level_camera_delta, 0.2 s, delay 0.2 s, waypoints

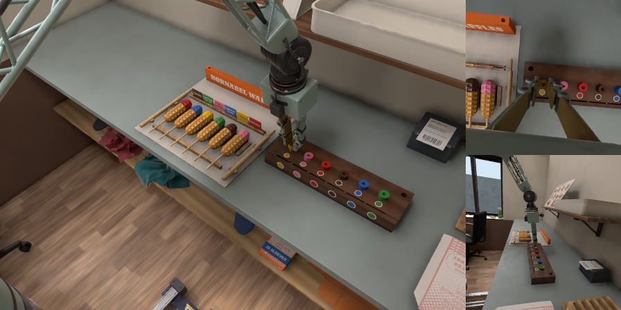R 129 757 743, 12 98 13, 74 0 -68, 23. Camera 1622, -5 74 67, 100 7 0

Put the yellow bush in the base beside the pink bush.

R500501500500500501477
